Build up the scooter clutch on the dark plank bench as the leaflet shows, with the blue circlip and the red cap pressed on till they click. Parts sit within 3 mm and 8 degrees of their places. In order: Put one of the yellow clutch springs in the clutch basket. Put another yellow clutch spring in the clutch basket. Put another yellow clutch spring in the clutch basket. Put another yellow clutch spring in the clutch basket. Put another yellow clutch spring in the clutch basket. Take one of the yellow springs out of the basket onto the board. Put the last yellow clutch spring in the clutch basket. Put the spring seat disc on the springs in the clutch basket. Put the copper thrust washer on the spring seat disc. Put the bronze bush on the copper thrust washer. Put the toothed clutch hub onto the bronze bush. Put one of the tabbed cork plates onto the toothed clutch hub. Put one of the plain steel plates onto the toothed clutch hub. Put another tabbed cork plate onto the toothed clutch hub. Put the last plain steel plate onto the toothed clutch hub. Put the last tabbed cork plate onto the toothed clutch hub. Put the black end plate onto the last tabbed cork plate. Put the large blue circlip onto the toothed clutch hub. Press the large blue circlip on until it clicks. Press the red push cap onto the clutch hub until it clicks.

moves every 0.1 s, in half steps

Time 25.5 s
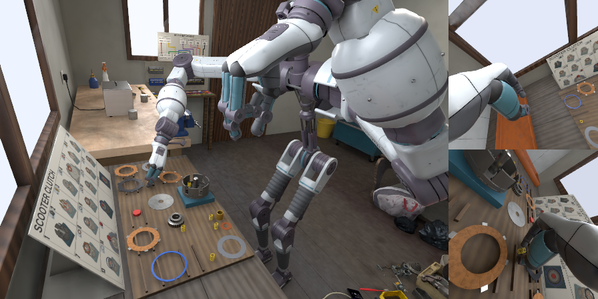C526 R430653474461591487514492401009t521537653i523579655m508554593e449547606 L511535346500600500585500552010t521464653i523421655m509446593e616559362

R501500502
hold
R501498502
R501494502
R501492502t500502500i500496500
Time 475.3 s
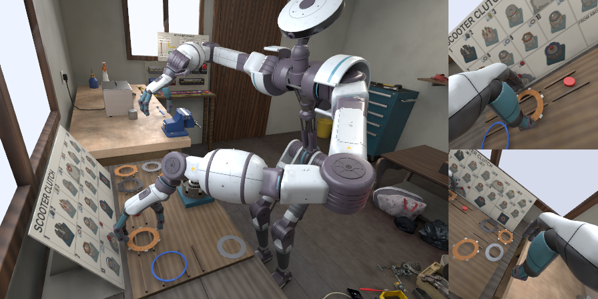C526 R427590531500600500415500447086t522505653i530611655m506612654e481530657 L445647399500600500590500544087t521496653i530389655m506388655e578576374

L500522500
L502508499500500500500
hold
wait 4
L500502500
L500506500
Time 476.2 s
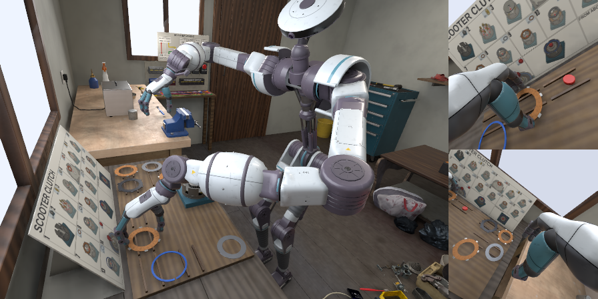C526 R427590531500600500415500447086t522505653i530611655m506612654e481530657 L445649398500600500590500544087t521496653i530389655m506388655e579578374

L500512500
L500512500
L500512500
L500512500
L500500500
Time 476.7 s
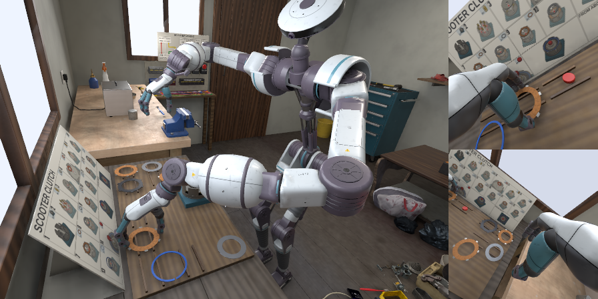C526 R428590531500600500415500447086t522505653i530611655m506612654e481530657 L445651398499600500590501544087t521496653i530389655m506388655e579579375

Lt500499500
Lm500501500
hold
Li500501500
hold
Li500500499
Lt500496500i500503500m500504500
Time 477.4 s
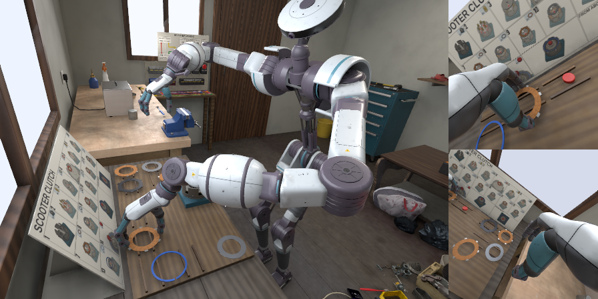C526 R428590531500600500415500447086t522505653i530611655m506612654e481530657 L445651398500600500590501544087t521496653i530389655m506389655e579579375

Lt500492500i500506500m500508500
L500502500t500490500m500510500
Lt500495500i500505500m500501500
Lt500501500i500505500m500498500
L500502500t500501500i500501500m500501500
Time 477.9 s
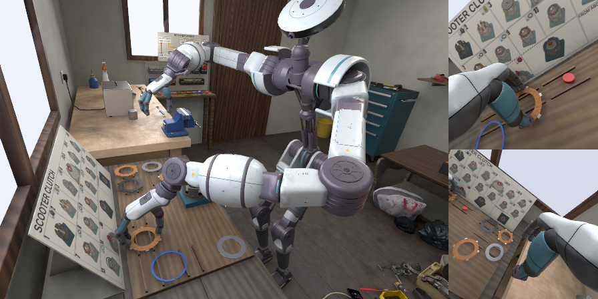C526 R428590531500600500415500447086t522505653i530611655m506612654e481530657 L445651398500600500590501544075t521490653i530397655m506393655e579579375

Lt500494500i500503500m500504500
Lt501488500i500506500m500506499
Lt501485499i500508500m500506499
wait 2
L500494500
L500486500
L500472500
L501464502
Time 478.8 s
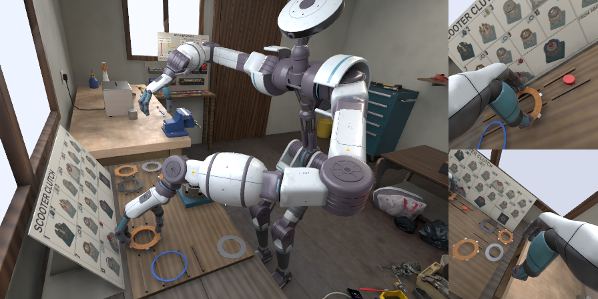C526 R427590531500600500415500447086t522505653i530611655m506612654e481530657 L445648398500600500590501544074t522489653i530397655m506393655e579578374

L506458511
L513460523
L524464540e508484493
L531470555e508488493
L538474567e509494495
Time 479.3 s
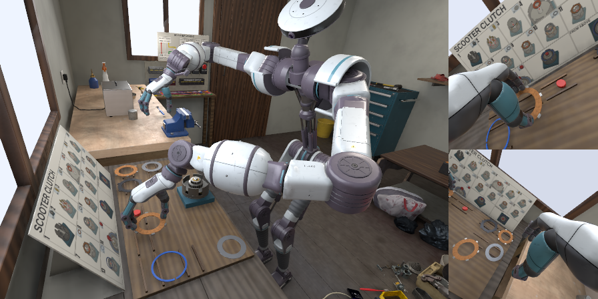C526 R427590531500600500415500447086t522505653i530611655m506612654e481530657 L449638406499600500590501544074t522489653i530397655m506393655e581575372

L543476574e507500497
L547472581e506498498
L549470584e502498499
L551472590e496502501
L550470588e491502504
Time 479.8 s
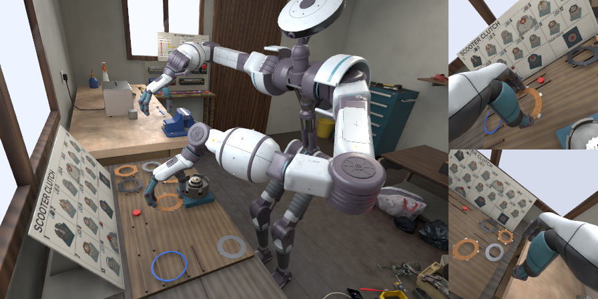C526 R428590531500600500415500447086t522505653i530611655m506612654e481530657 L460632424499600499590501544074t522489653i530397655m506393655e582575372

L551472590e485502506
L550472588e479502508
L550470588e474502510
L550472588501500497500e471506513
L545472581e467504515
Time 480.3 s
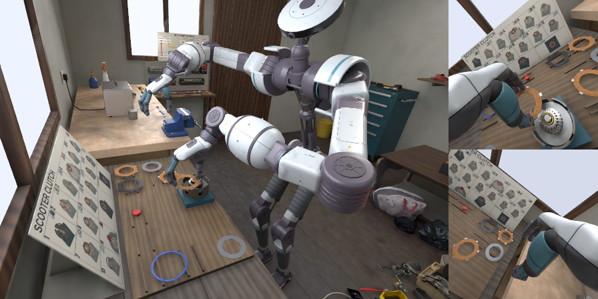C526 R427590531500600500415500447086t522505653i530611655m506612654e481530657 L474624448499600500590501544074t522489653i530397655m506393655e577576374

L539476571e467504515
L529482553
L518488536
L508494516
hold
